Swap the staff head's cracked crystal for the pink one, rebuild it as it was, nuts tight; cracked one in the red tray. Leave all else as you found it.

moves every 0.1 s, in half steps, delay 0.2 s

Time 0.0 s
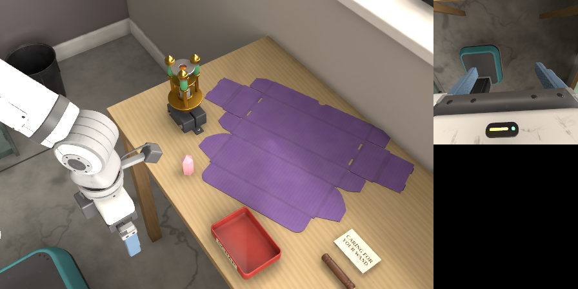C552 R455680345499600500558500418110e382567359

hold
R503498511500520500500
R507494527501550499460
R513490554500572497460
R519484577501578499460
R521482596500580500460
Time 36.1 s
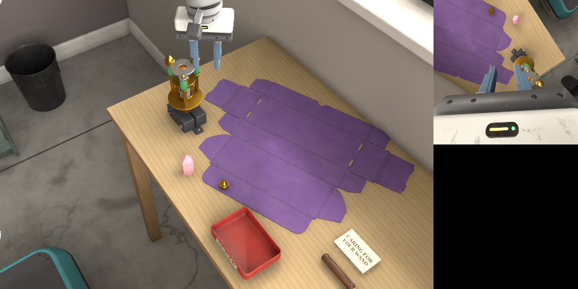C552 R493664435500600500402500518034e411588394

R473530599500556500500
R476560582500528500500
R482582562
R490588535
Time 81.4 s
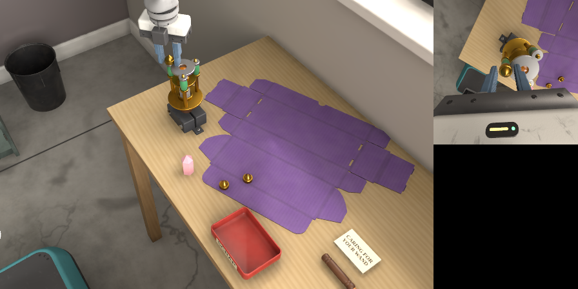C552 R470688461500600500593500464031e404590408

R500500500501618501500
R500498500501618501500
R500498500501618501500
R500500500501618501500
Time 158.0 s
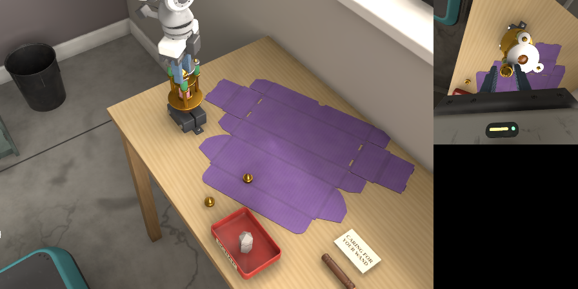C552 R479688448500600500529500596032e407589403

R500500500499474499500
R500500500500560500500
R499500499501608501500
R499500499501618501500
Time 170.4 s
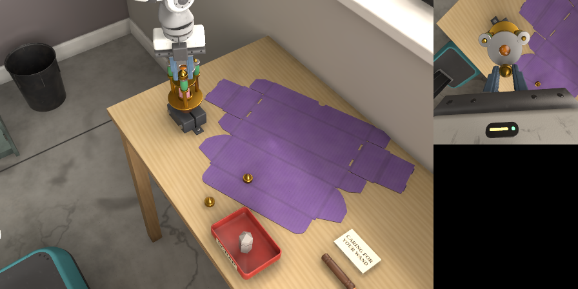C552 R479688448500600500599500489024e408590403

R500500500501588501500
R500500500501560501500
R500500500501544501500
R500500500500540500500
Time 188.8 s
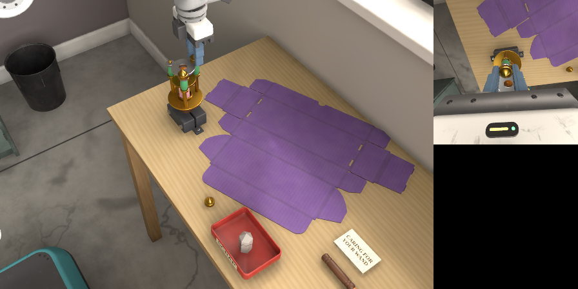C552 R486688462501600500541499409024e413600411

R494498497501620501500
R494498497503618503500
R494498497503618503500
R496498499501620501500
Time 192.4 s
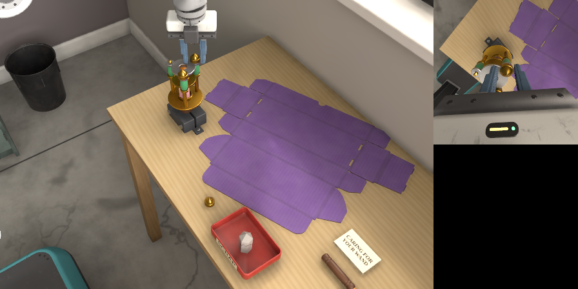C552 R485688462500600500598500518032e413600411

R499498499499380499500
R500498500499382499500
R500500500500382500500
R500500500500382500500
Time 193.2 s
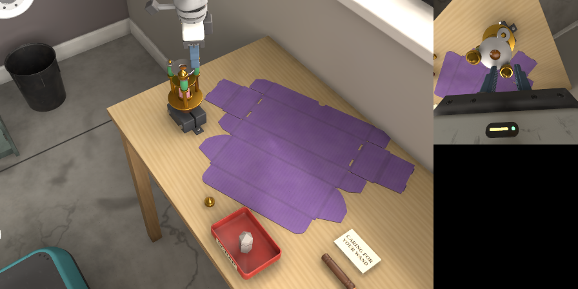C552 R485688462500600500475500597031e413600411

R501500499500608500500
R501500499500620500500
R500500497501622501500
R501500496501622501504
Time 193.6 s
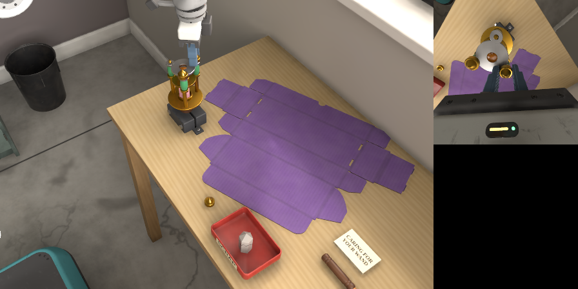C552 R485688462500600500521500598024e413600411

R501500496501620501500
R500500494500620500500
R500500494500620500500
R499500493500620500500
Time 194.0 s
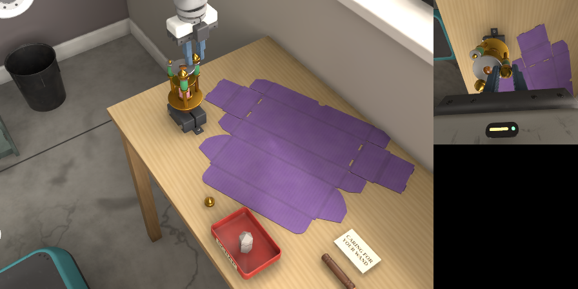C552 R485688463500600500586500550024e413600411

R499500493501620501500
R497500494501622501500
R496500493500622503500
R496500493500620503500
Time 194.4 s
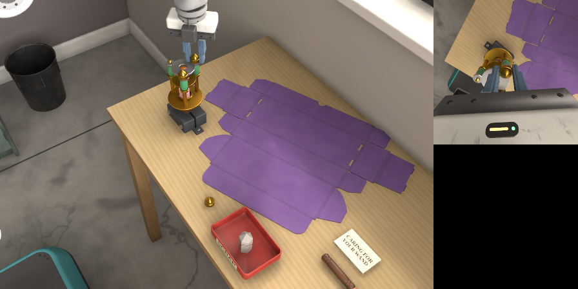C552 R486688463501600501592500460024e413600411

R494500494500620503500
R494500494501620504500
R493500496501620504500
R493500496501620504500
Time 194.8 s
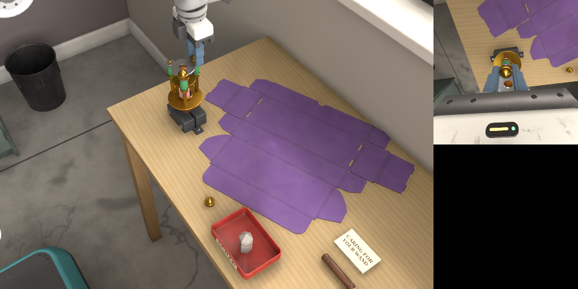C552 R486688462501600500532500405024e413600411

R493500496503620503500
R493500498503622503500
R493500498501622501500
R494500500501620501500
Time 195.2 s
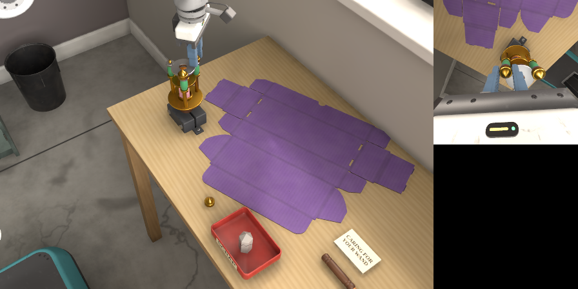C552 R486688462501600500461500408024e413600411

R494500500501620501500
R494500500503620503500
R496500501503620503500
R496500501501620501500
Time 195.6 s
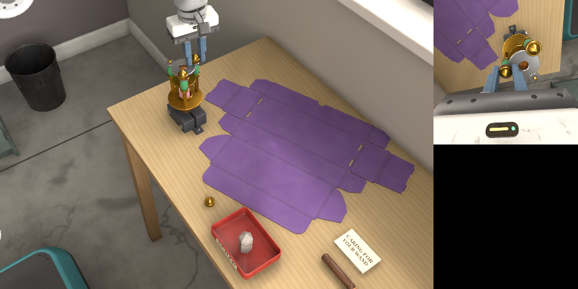C552 R486688462501600499405500468024e413600411

R497500500501620501500
R499500501501612501500
R499500501501572501500
R500500500501530501500
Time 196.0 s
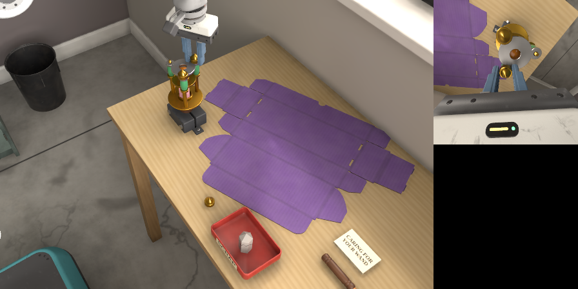C552 R485688462500600500413500549024e413600411

hold
hold
R500500500500452500514
R500500500500406500508
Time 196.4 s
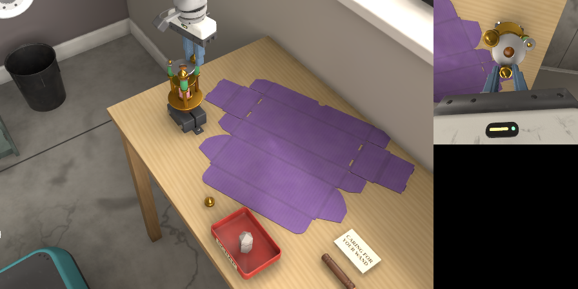C552 R485688462500600500426500567024e413600411

R500500500500384500500
R500498500500382500500
R499498499500382500500
R500498500500382500500
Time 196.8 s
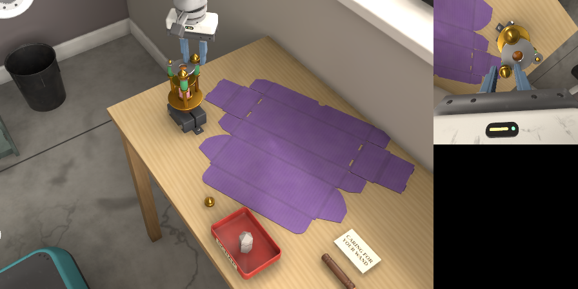C552 R485688462500600500400500501032e413600411

R500500500500382500500
R500500500499382499500
R499500499499382499500
R497498500500382500500
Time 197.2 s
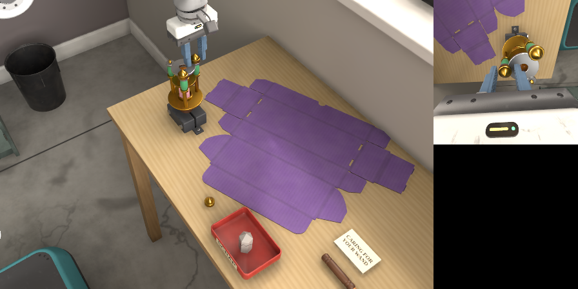C552 R485688462500600500425500434032e413600411

R500500500500380500500
R500500500499380499500
R500500500499382499500
R499498501499382499500
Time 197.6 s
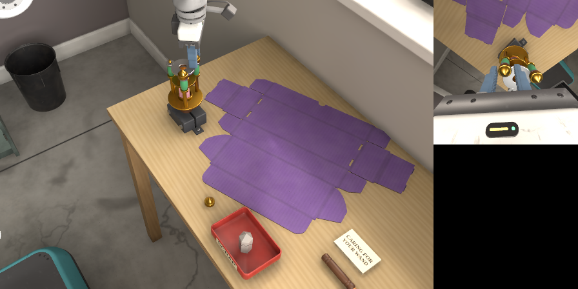C552 R485688462500600500499500400032e413600411

R500500500500382500500
R500500500500382500500
R500500500499382499500
R500498500499382499500
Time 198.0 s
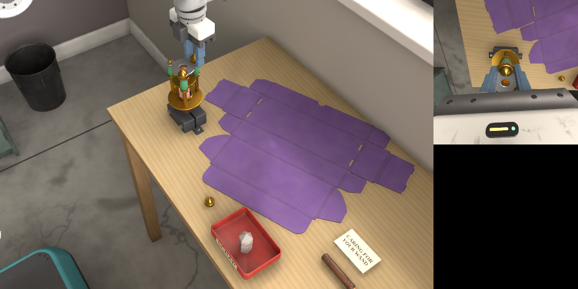C552 R485688462500600500573500432032e413600411

R499498499499382499500
R500500497499382499500
R500500500499382499500
R500500500499382499500
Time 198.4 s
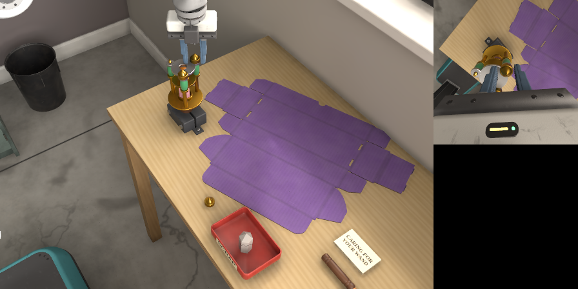C552 R485688462500600500600500508032e413600411

R500500500500382500500
R500498500500382500500
R500498500499382499500
R500500500499382499500
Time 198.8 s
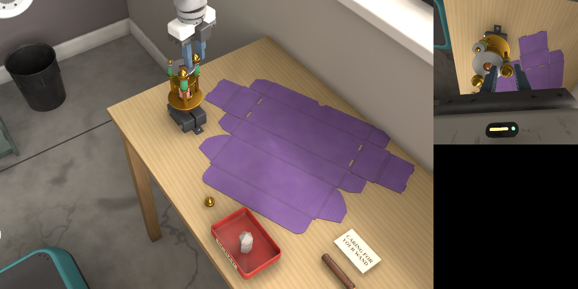C552 R485688462500600500561500579032e413600411

R499500499499382499500
R500500500500396500485
R500498500500474500500
R500500500500560500500
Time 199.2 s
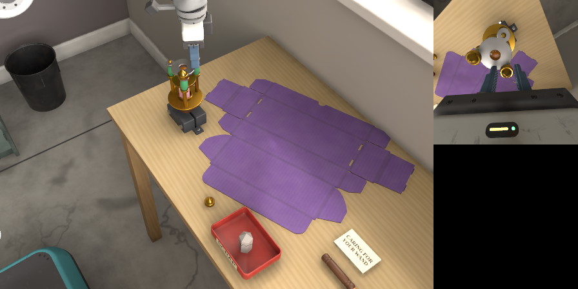C552 R485688462500600500483500599032e413600411

R500500497500608500500
R500500497501618501500
R500500497501620501500
R500500497501620501500
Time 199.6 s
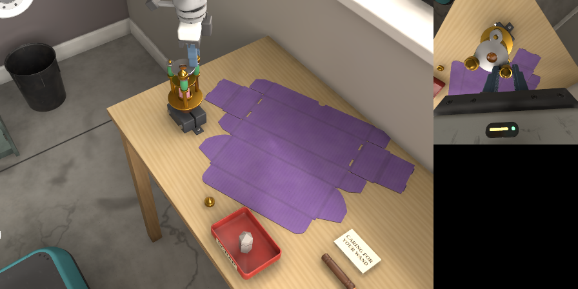C552 R485688462500600500531500595024e413600411

R500500494500620500500
R499500496500620500500
R499500496499620501504
R499500496501620501500
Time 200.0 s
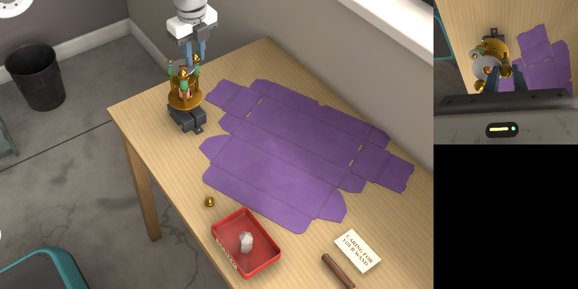C552 R485688463500600500591499541024e413600411

R497500494501620501500
R497500494501620501500
R497500494500620503500
R496500496500620503500
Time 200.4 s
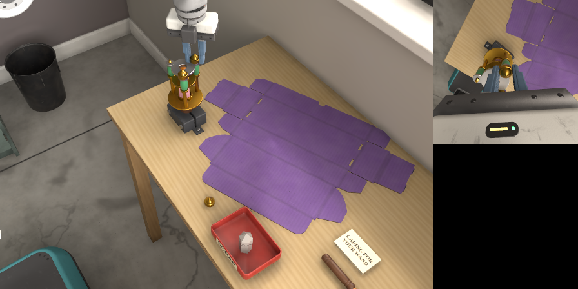C552 R486688463501600501592499460024e413600411

R496500496500620503500
R496500496501620504500
R494500497503620503500
R494500497503620503500
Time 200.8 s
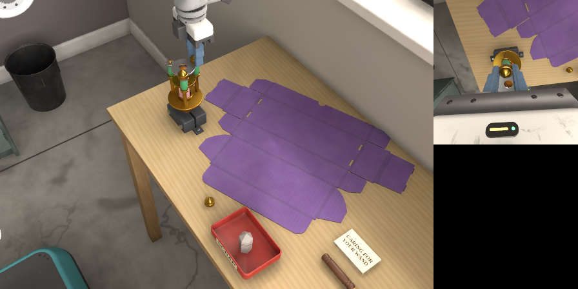C552 R486688462501600500542499409024e413600411

R494500497501620501500
R494500497503622503500
R494500497503620503500
R496500499501620501500
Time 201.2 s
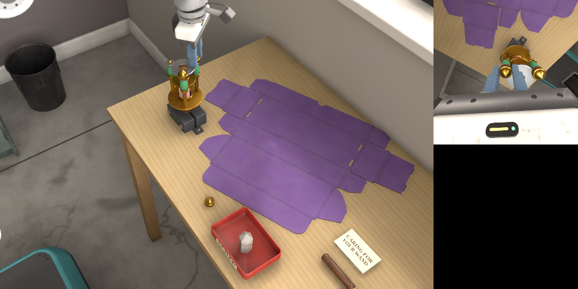C552 R486688462501600500461500408024e413600411

R496500499501620501500
R496500499501620501500
R496500499501620501500
R497500500501620501500
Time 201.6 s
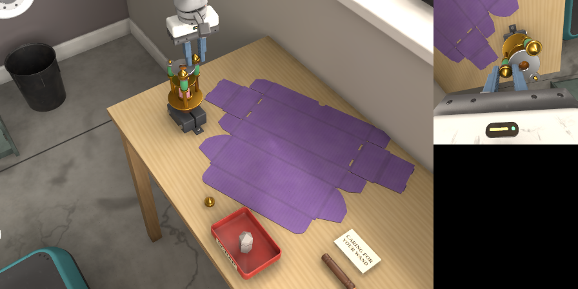C552 R486688462501600500405501468024e413600411

R497500500501620501500
R497500500501612501500
R497500500501572501500
R499498499501530501500
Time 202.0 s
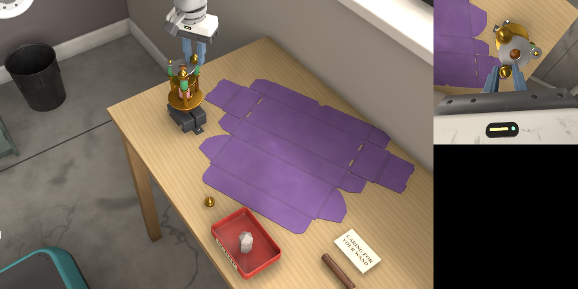C552 R485688462500600499413501549024e413600411

hold
hold
R499498499500454500514
R499498499500408500508
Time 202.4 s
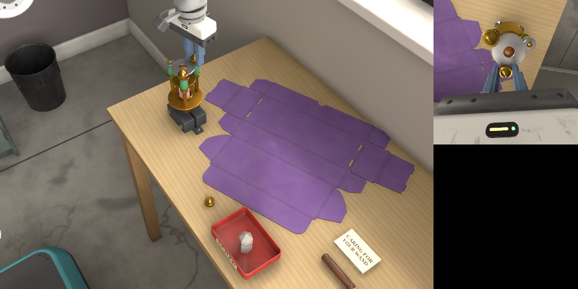C552 R485688462500600500426501567024e413600411

R499498499500384500500
R500500500500382500500
R500500500500382500500
R500500500500382500500
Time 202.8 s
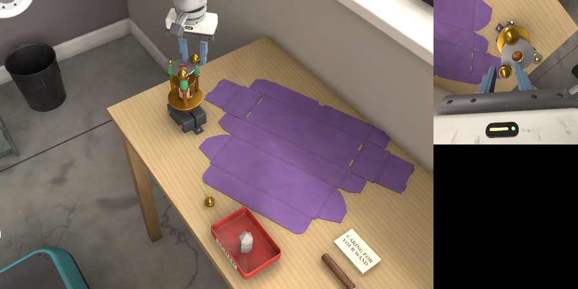C552 R485688462500600500401500512032e413600411

R500500500499384499500
R500500500499384499500
R499500501499382499500
R500500500500382500500
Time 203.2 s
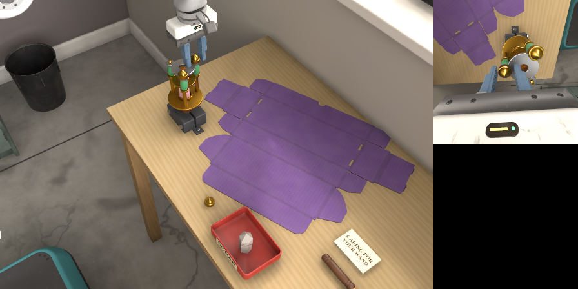C552 R485688462500600500424500435032e413600411

R500498500500384500500
R500500500499384499500
R500500500499382499500
R499500499499382499500
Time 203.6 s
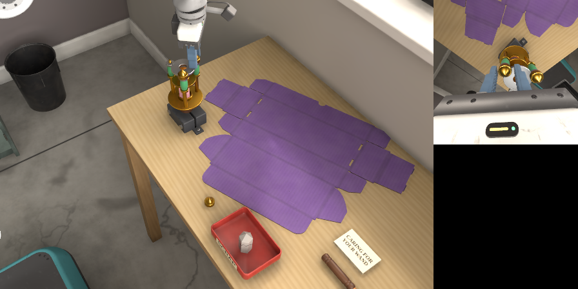C552 R485688462500600501496501400032e413600411

R501500499499384499500
R500498500499384499500
R500498500499382499500
R500500500499382501500
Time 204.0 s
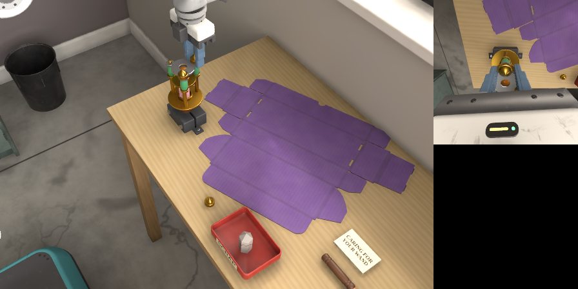C552 R485688462500600500577500437032e413600411

R500500500500384500500
R500500500499384499500
R499498499499382499500
R499500499499382499500
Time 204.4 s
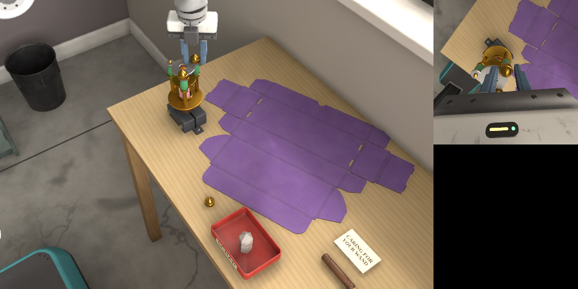C552 R485688462500600501600500504032e413600411

R500500500500384500500
R500500500500398500481
R500500500500476500500
R500500500500560500500
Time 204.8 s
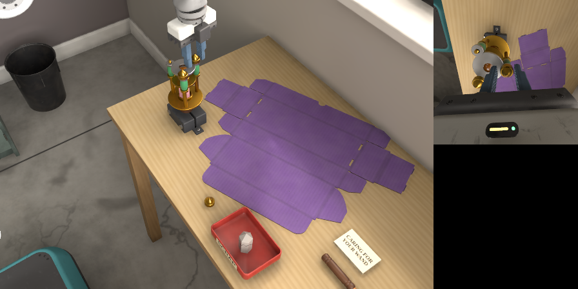C552 R485688462500600500565500576032e413600411

R499498501500608500500
R496498499500618500500
R496498499501620501500
R496498499501622501500
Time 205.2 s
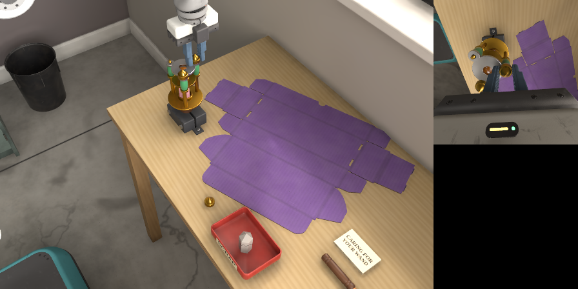C552 R486688462500600500589500545024e413600411

R496500499501622501500
R497500500501620501500
R497500500501620501500
R499500499501620501500
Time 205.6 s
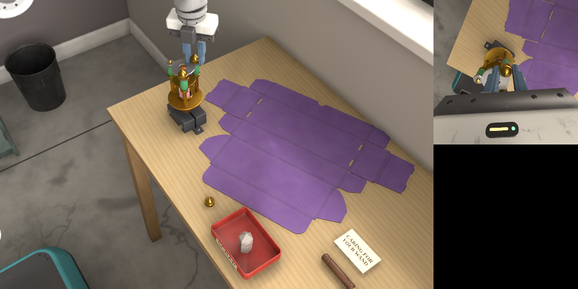C552 R485688462500600500589500454023e413600411

R499500499501620501500
R499500499501618501500
R499500499503618500500
R499500499503616500500
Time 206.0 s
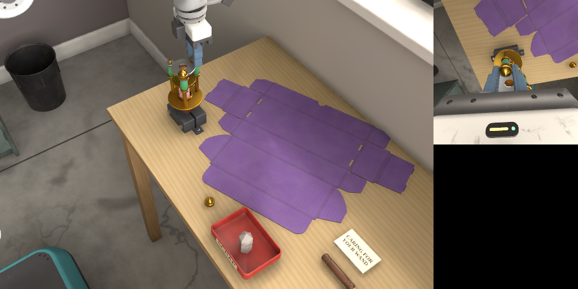C552 R485688462500600499525499403023e413600411

R499500499503596500500
R500500497501572501500
R499500496501560501500
R499500496501556501500
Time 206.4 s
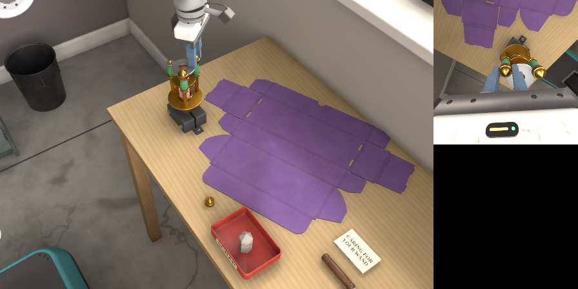C552 R485688462501600499464500407023e413600411

R499500496501544501500
R499500496501530501500
R499500496500522500500
R499498499500500500500
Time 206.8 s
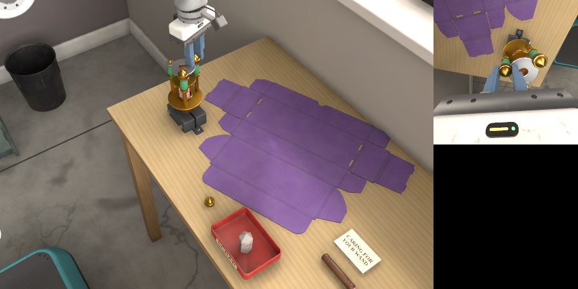C552 R485688462500600500435500424023e413600411

hold
hold
hold
hold
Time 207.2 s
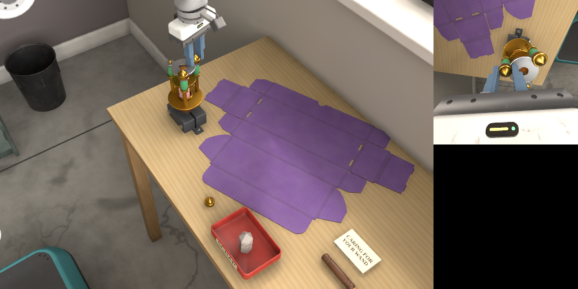C552 R485688462500600500433500425023e413600411

R499498499500496500514
R499498499500498500513
R499498499500498500500
hold
R500500500
hold
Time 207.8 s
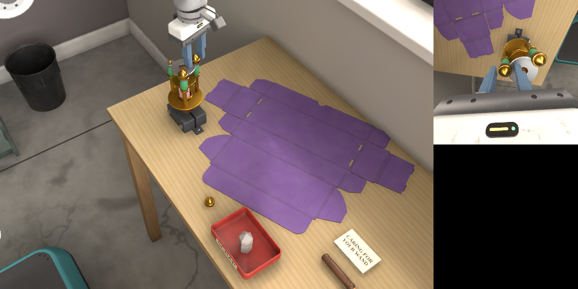C552 R485688462500600500434500425036e413600411

hold
R500482500500490500500
R500464497500482500500
R502450490500476500500
R503450477500476500500
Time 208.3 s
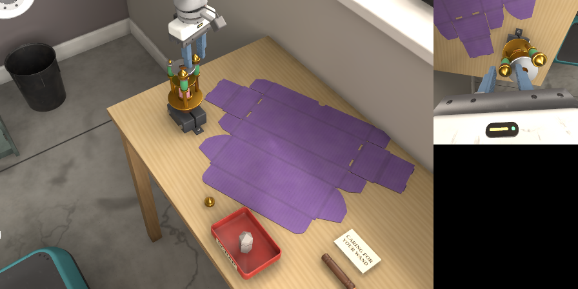C552 R485686462500600500437500422036e413599411

R506466452500476500500
R507488427500476500500
R510512407499476499500
R513530401499478499500
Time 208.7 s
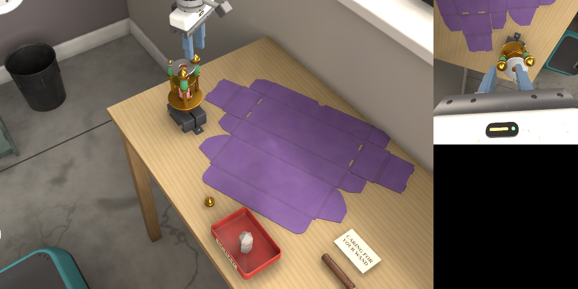C552 R486678458500600500450500414036e411596407

R514542400500478500500
R513548401499476501500
R513552404499476501500
R513556407499476499500
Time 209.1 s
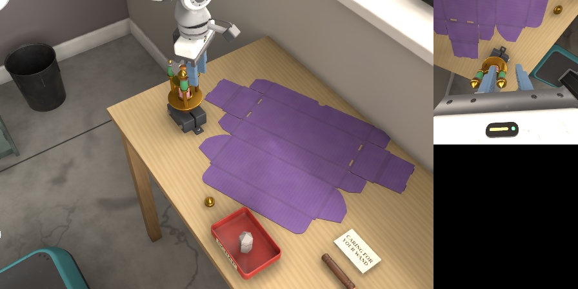C552 R488683438500600500464500407036e412591398

R513558407499478499500
R511560408500476500500
R510564412500476500500
R511568414500476500500
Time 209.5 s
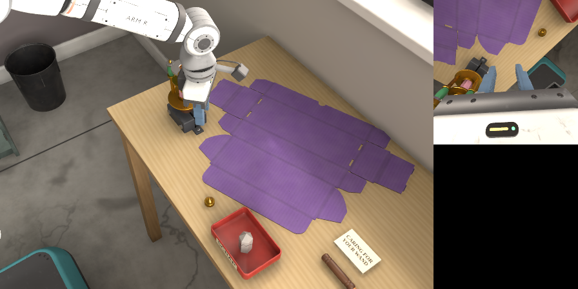C552 R491695419500600500481500402036e415590390

R511572417499478499500
R510574421499478499500
R508574431497476500500
R506572444499478501500
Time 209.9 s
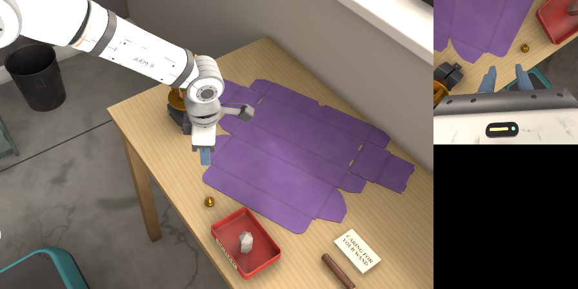C552 R493708401500600500498500400036e421594383

R505560465500482500500
R502544482500486500500
R499520496499492499500
hold
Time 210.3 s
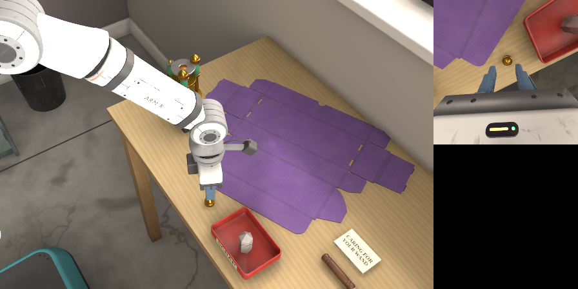C552 R494724389500600500514500401036e428602378

hold
hold
R501518501
R501536501
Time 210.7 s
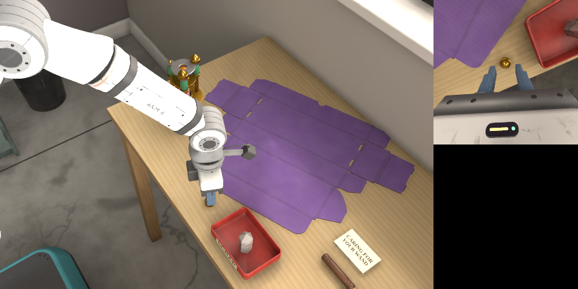C552 R494725389500600500516500401036e428602378

R500544500
R499536499
R499522499
R500514500
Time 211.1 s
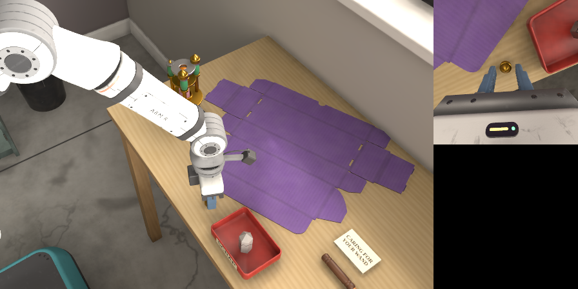C552 R494731389500600500516500401036e431606379

hold
hold
hold
R499500499500498500480
